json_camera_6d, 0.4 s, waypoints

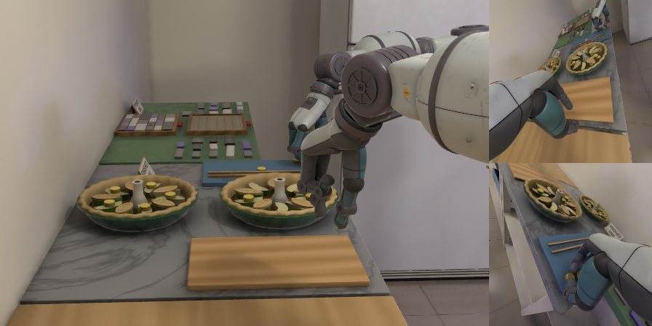R 162 -9 1636, 1 95 31, -75 22 -62, 4, tips 24 38 134, 27 71 136, 9 54 87. L 132 73 977, 0 95 31, 54 26 -80, 14, tips 21 -34 153, 23 -83 155, 8 -54 93. Camera 513, 0 -95 -30
{"right": {"position": [0.162, -0.009, 1.636], "rotation": [0.661, 0.230, -0.715, -0.751, 0.216, -0.625], "gripper": 0.004, "thumb": [0.024, 0.038, 0.134], "index": [0.027, 0.071, 0.136], "middle": [0.009, 0.054, 0.087]}, "left": {"position": [0.132, 0.073, 0.977], "rotation": [0.839, -0.169, 0.517, 0.544, 0.256, -0.799], "gripper": 0.014, "thumb": [0.021, -0.034, 0.153], "index": [0.023, -0.083, 0.155], "middle": [0.008, -0.054, 0.093]}}

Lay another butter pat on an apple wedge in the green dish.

{"right": {"position": [0.153, -0.015, 1.588], "rotation": [0.578, 0.252, -0.776, -0.816, 0.187, -0.547], "gripper": 0.000, "thumb": [0.025, 0.043, 0.132], "index": [0.028, 0.067, 0.134], "middle": [0.009, 0.054, 0.084]}, "left": {"position": [0.132, 0.073, 0.977], "rotation": [0.839, -0.169, 0.517, 0.544, 0.256, -0.799], "gripper": 0.014, "thumb": [0.021, -0.034, 0.153], "index": [0.023, -0.083, 0.155], "middle": [0.008, -0.054, 0.093]}}
